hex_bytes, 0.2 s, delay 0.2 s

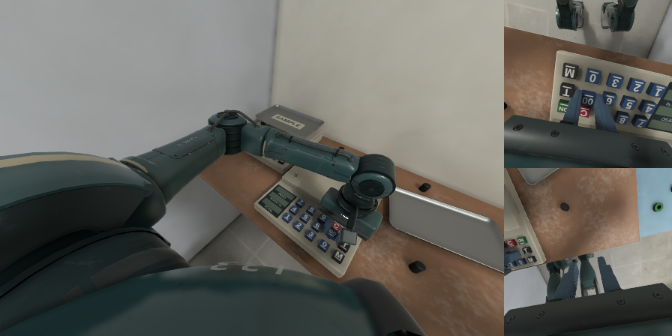R 373 281 13, 0 100 1, 72 0 -70, 34. L 209 422 195, -1 100 -2, -72 1 70, 22. Base. Camera 494, 0 70 72, 100 0 0

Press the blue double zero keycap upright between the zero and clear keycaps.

800800800800800800B168017FE83C800800800E94800800800
